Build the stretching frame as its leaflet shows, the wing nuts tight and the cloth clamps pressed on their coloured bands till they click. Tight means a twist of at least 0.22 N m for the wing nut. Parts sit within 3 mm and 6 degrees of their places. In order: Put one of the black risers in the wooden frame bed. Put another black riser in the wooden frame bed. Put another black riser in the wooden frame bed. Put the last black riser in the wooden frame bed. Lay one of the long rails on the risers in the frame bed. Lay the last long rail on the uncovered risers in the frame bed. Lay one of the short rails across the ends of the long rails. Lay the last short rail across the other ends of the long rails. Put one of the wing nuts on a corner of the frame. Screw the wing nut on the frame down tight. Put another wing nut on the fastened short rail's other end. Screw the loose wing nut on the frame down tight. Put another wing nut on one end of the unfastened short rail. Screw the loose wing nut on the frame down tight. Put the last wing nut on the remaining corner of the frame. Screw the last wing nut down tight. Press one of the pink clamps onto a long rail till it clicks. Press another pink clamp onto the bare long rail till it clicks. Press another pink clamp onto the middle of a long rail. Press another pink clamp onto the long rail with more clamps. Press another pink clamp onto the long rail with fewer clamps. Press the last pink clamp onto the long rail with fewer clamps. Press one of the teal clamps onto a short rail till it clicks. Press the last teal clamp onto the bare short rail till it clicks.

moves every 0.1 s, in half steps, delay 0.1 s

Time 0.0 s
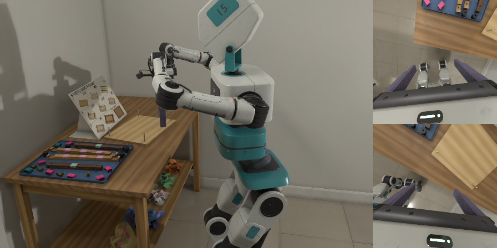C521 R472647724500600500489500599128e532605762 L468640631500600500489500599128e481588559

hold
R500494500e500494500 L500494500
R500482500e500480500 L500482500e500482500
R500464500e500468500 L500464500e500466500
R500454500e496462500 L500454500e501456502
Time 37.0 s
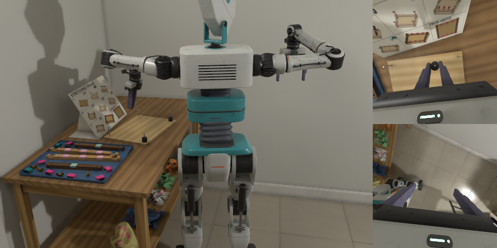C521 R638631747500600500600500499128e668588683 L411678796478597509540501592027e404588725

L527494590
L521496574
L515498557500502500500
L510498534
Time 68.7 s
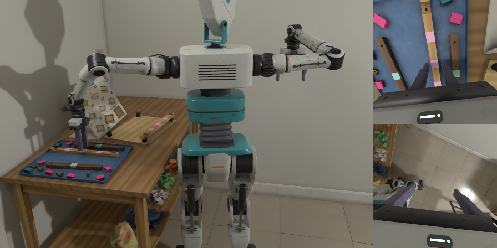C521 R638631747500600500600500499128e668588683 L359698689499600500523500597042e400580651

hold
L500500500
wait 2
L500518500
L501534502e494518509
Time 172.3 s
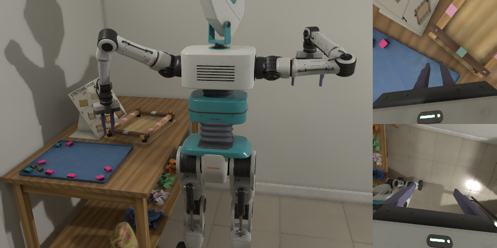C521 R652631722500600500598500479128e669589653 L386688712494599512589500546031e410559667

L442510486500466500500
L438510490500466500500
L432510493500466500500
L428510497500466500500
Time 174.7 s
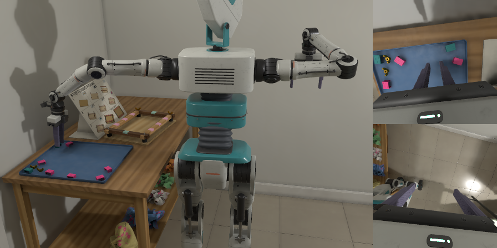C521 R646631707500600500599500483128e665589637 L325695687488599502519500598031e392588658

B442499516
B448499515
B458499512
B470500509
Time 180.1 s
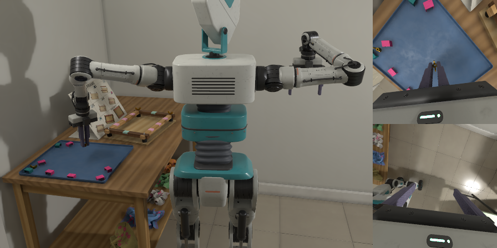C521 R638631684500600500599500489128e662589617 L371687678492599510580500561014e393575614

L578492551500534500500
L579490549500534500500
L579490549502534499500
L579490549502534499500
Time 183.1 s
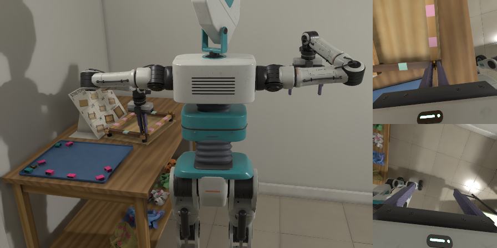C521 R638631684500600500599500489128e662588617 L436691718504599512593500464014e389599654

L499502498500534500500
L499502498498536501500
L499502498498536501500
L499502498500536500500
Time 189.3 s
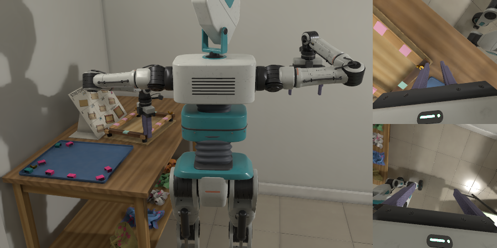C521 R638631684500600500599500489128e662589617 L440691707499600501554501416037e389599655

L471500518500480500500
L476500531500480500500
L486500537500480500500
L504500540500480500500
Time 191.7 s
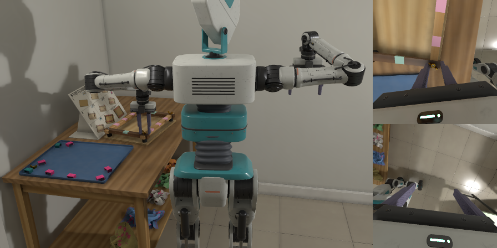C521 R638631684500600500599500489128e662589617 L438691720500600500600500490037e393605664

L532500521503482500500
L539500508502482499500
L538500496502480499500e508502517
L528500481502480499500
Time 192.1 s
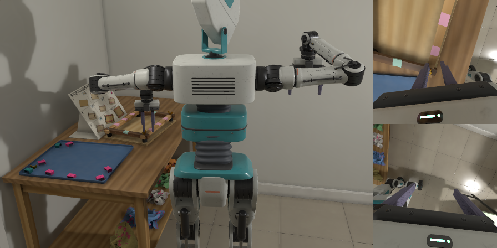C521 R638631684500600500599500489128e662589617 L444691724499600500600501505037e395607669

L515500468500482500500
L508500461499480498500
L504500459499480498500
L488500469500480500500
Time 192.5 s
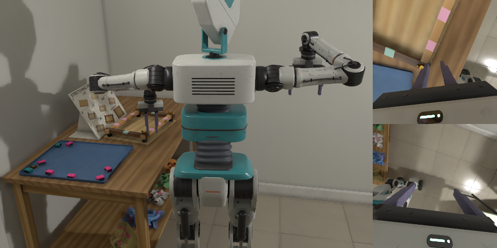C521 R638631684500600500599500489128e662589617 L447691717500600501598500520037e394606666

L473500478500480500500
L463500488497480500500
L460500501497480500500
L465500520500480500500
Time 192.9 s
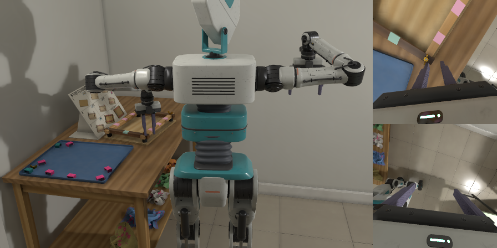C521 R638631684500600500599500489128e662589617 L442691713500600500594500534037e391603661

L473500531500482500500
L482500522501488502500
L486500508501490502500
L493500501501460502500
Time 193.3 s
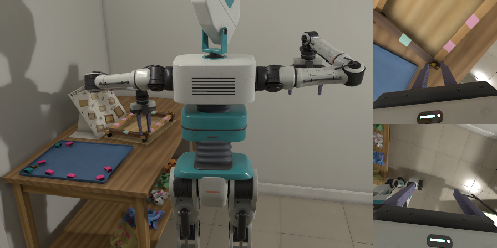C521 R638631684500600500599500489128e662589617 L437691717500600500589500545037e391603661

L500500500500428500500
L502500499500446500500
L500500500500480500500
hold
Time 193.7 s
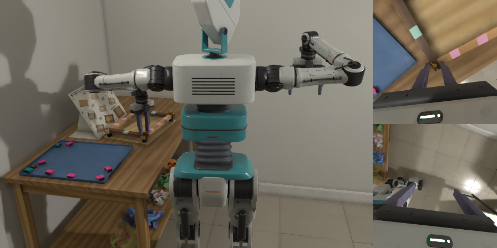C521 R638631684500600500599500489128e662589617 L436691717500600500568500574037e391603661

hold
L500500500500460500500
L500500500500424500500
L500500500500444500500
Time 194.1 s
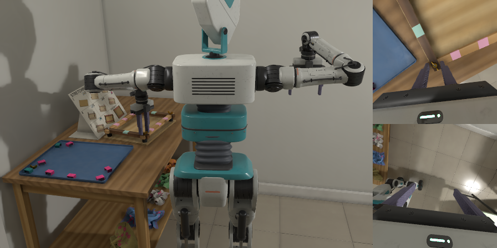C521 R638631684500600500599500489128e662589617 L436691717500600500551500586037e391603661

L500500500500480500500
hold
hold
L500500500502504499497
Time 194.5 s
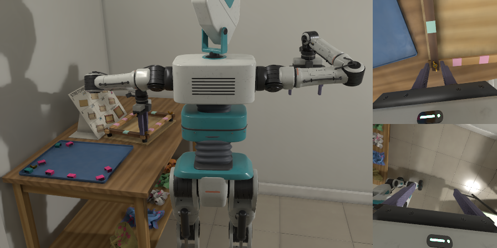C521 R638631684500600500599500489128e662589617 L436691717499600500536500593037e391603661

L501500502500506500500
L500500500500508500500
L500500500500508500500
L500500500500510500497
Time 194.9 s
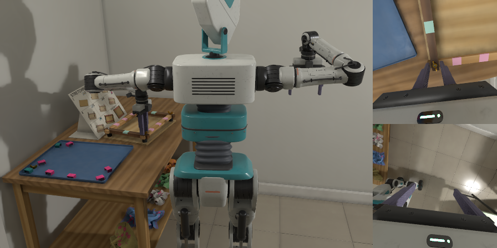C521 R638631684500600500599500489128e662589617 L436691718500600500541500591034e391603660

L500500500500514500500
L500500500500524500497
L500500500500538500500
L500500500500556500497
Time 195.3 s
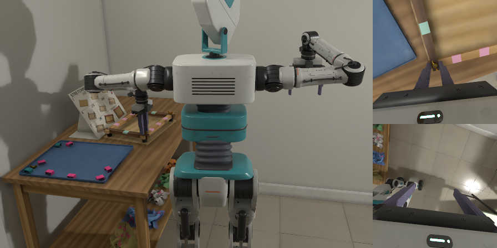C521 R638631684500600500599500489128e662589617 L436691718500600500557500582028e391603660

L500500500500572500500
L500500500500586500497
L500500500498596501500
L500500500500600503497e501496504
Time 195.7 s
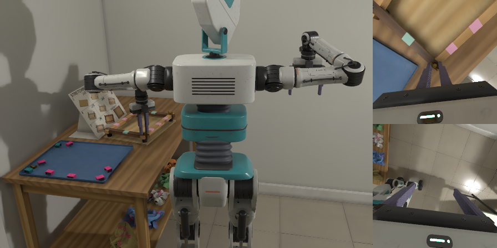C521 R638631684500600500599500489128e662589617 L436691718500600500594500533022e391604661

L500500500500600500500
L500500500500600500497
L500500500500602500500
L500500500500602500497
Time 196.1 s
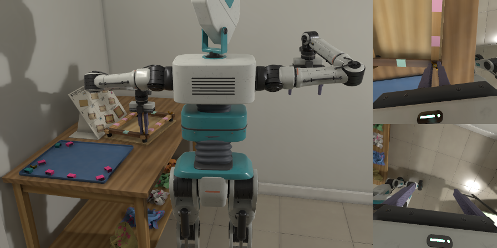C521 R638631684500600500599500489128e662589617 L436691717500600500591500459017e391603661

L500500500500600500500
L500500500501600502497
L500500500501602502500
L500500500498602501500
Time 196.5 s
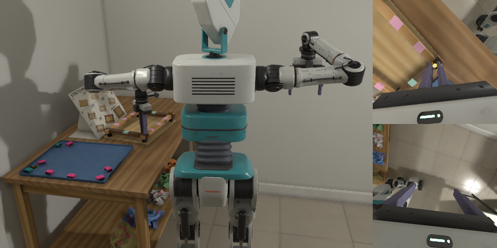C521 R638631684500600500599500489128e662589617 L436691718500600501538501408014e391603660

L500500500498602501500
L500500500500602500500e500492503
L500500500500596500508
L500500500500562500500
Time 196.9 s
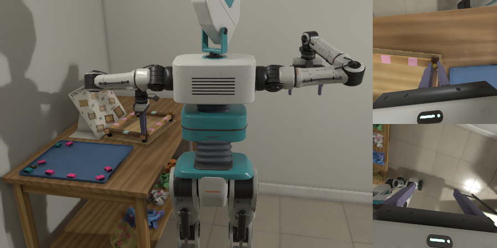C521 R638631684500600500599500489128e662589617 L436691718500600500468500405016e391602661

L500500500501526502508
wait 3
L500500500500504500500
hold
hold
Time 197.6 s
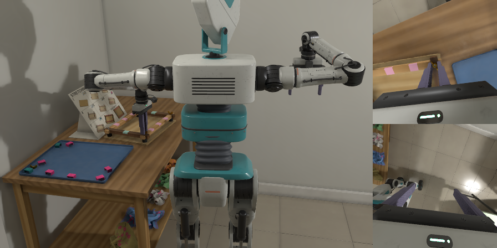C521 R638631684500600500599500489128e662589617 L436691718499600501458500409017e391602661

L500500500500504500514
L500500500500504500510
hold
L500500500500502500500
L500488500498500497500
L498468497495498491500
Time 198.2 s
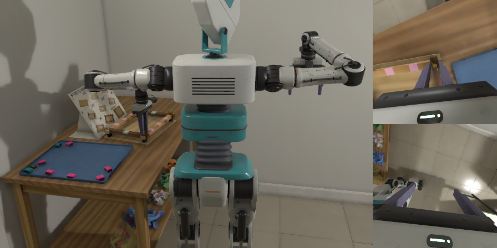C521 R638631684500600500599500489128e662589617 L436691717500600500457500410027e391602661

L485462494496490488500
L469472486495478487500
L457486478495470487500
L453496476496466485500
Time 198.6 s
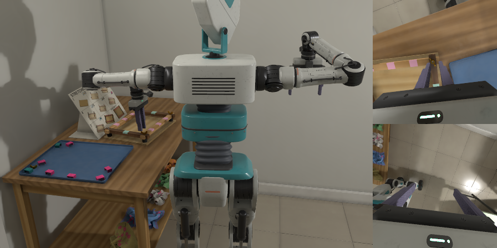C521 R638631684500600500599500489128e662589617 L431685715509600497468500405027e389597653

L453500476498464484500
L453500476499464486500
L450502475499466486500
L452504474499466486500
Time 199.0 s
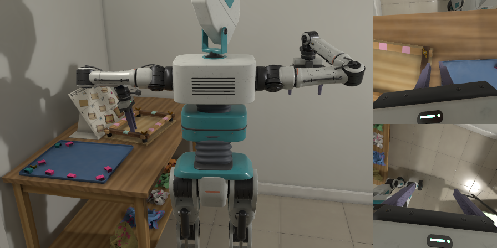C521 R638631684500600500599500489128e662589617 L421684710521598500494501400027e387591642

L451504477500466490500
L451506477501464494500
L453504476500464497500
L452504474500466500500
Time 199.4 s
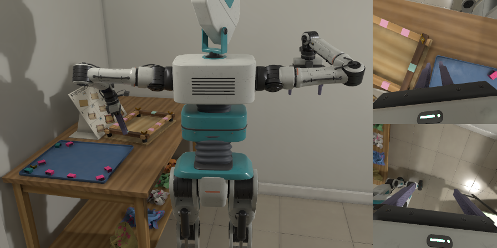C521 R638631684500600500599500489128e662589617 L410685705527596506521501402027e388585633

L451504477500466500500
L451506477500466500500
L453506476500464500500
L453504476500464500500
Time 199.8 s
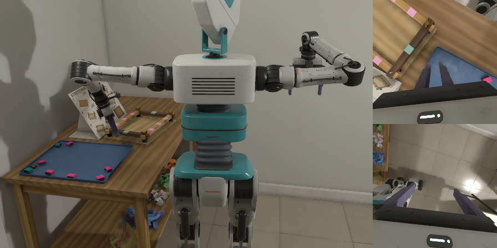C521 R638631684500600500599500489128e662589617 L400687700524596513545501411027e389581627

L450504475500466500500
L450504475500466500500e506492472
L453504476500466500500
L453504476500466500500
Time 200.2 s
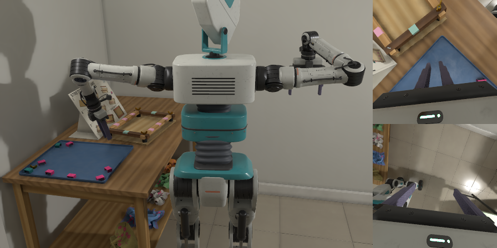C521 R638631684500600500599500489128e662589617 L389687694520596519568501426027e390579621

L450504475500466500500
L451504477500464500500
L451504477500464500500
L453506476500466500500
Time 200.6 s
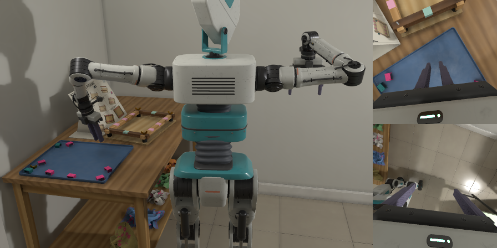C521 R638631684500600500599500489128e662589617 L379688689515596524585500447027e391577618

L451504477500466500500
L453504476500466500500
L451504477500464500500
L453506476498464501500
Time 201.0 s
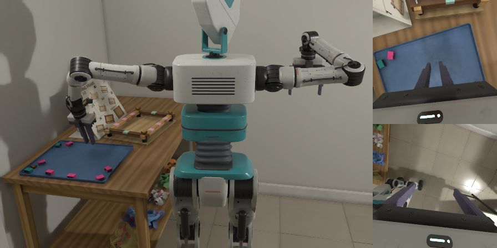C521 R638631684500600500599500489128e662589617 L368689684508596527596500471027e392576616

L451504477498466501500
L452504474500466500500
L450504475500466500500
L451504477500466500500
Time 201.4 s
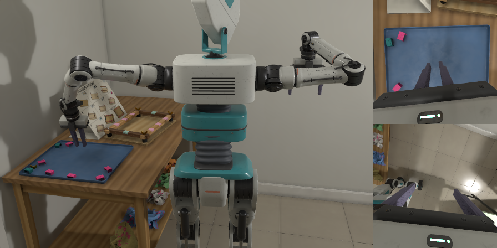C521 R638631684500600500599500489128e662589617 L358690678501596528600500497027e392576615

L453506476500464500500
L453504476501464502500
L453504476500466500500
L451504477500466500500
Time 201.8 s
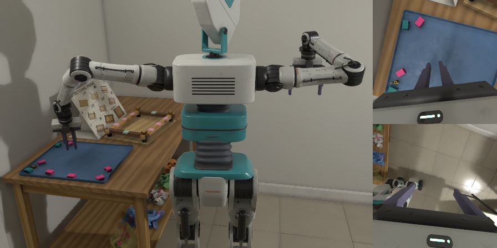C521 R638631684500600500599500489128e662589617 L347691673493596528597500524027e392577616

L451506477500466500500
L452504474498464501500
L453504476498464501500
L453504476500466500500
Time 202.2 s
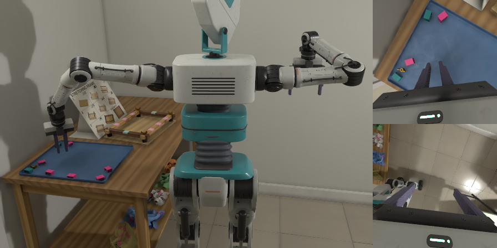C521 R638631684500600500599500489128e662589617 L337692668486596525587500549027e391578618

L451504477500466500500
L451504477500466500500
L453506476500464500500
L450504475501464502500
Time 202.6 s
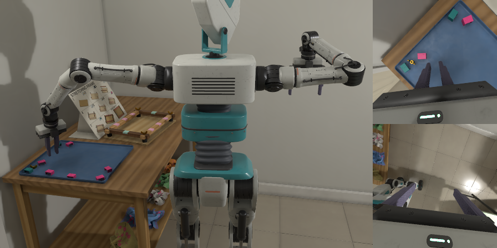C521 R638631684500600500599500489128e662589617 L326693663481596520572499570027e390581622

L450504475498466501500
L451504477498466501500
L453506476500466500500
L456508476500466500500e495532519
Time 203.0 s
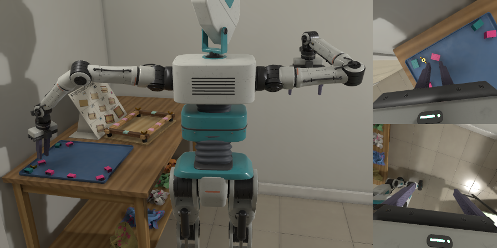C521 R638631684500600500599500489128e662589617 L316694658476596515551499586027e388585627

L462512481500472500500e495536519
L470520485498480501500e496536518
L480518490498488501500
hold
